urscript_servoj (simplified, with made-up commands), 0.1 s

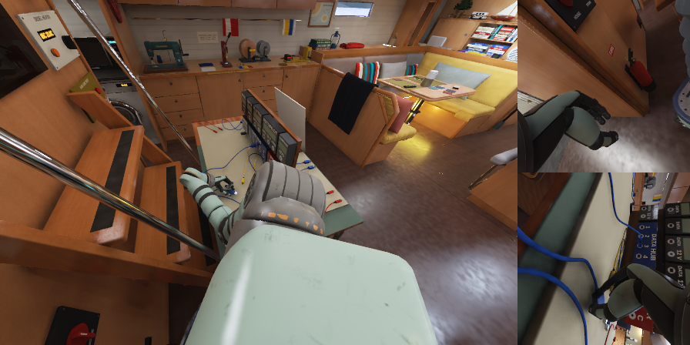R joints 21 9 40 72 -14 -126 83, 268 -547 845, -67 6 -74, -8 -100 0, 12, tips 13 22 105, 13 57 106, 6 36 63. L joints -26 32 -26 73 6 2 18, 134 341 609, 0 -1 -100, -98 17 0, 22, tips 12 -22 104, 18 -57 105, 4 -57 105. Torso joints 353. Base. Head -75 44. Camera 28 -79 1486, 16 -69 -71, -97 -26 3
right: servoj([0.3688, 0.1597, 0.7016, 1.2534, -0.2375, -2.1916, 1.4443])
right: rq_move(216)
right: set_thumb([0.013, 0.022, 0.105])
right: set_index([0.013, 0.057, 0.106])
right: set_middle([0.006, 0.036, 0.063])
left: servoj([-0.4600, 0.5554, -0.4489, 1.2696, 0.1128, 0.0368, 0.3158])
left: rq_move(184)
left: set_thumb([0.012, -0.022, 0.104])
left: set_index([0.018, -0.057, 0.105])
left: set_middle([0.004, -0.057, 0.105])
set_torso([0.353])
set_base([0.000, 0.000, 0.0000])
set_head([-1.3099, 0.7763])

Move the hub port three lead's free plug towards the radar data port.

right: servoj([0.3667, 0.1600, 0.7006, 1.2477, -0.2376, -2.1833, 1.4467])
right: rq_move(215)
right: set_thumb([0.013, 0.021, 0.105])
right: set_middle([0.005, 0.036, 0.063])
left: rq_move(183)
left: set_index([0.018, -0.058, 0.105])
